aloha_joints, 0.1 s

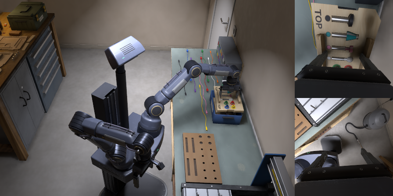R joints -27 -11 -21 97 -24 96 5, 312 -317 358, 0 0 -100, 0 -100 0, 110. L joints 45 36 -5 53 -11 73 70, 414 660 155, 2 5 -100, 89 45 4, 105. Torso joints 537. Base. Camera 685 -892 1426, -39 64 -66, 85 52 0
[0.779, 0.629, -0.092, 0.932, -0.194, 1.269, 1.216, 0.95, -0.472, -0.197, -0.364, 1.686, -0.418, 1.674, 0.080, 1.00, 0.537, 0.000, 0.000, 0.000]

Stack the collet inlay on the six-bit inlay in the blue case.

[0.792, 0.637, -0.093, 0.919, -0.190, 1.267, 1.204, 0.99, -0.472, -0.198, -0.365, 1.687, -0.419, 1.673, 0.079, 1.00, 0.537, 0.000, 0.000, 0.000]
